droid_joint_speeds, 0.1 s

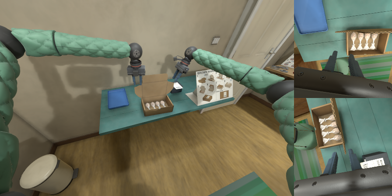R joints 86 39 -80 83 108 -86 -64, 885 -162 231, -13 39 -91, 95 30 -1, 31. L joints 112 39 -110 109 103 -78 68, 740 122 259, 3 -2 -100, 3 -100 2, 32. Torso joints 625. Base. Head 4 39. Camera 149 13 616, 77 6 -64, 8 -100 0

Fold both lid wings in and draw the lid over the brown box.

[0.00, 0.00, 0.00, 0.00, 0.00, 0.00, 0.00, 0.72, -0.03, 0.05, 0.03, -0.02, -0.04, 0.05, -0.72, 0.70, 0.002, 0.000, 0.000, 0.00, 0.00, 0.00]
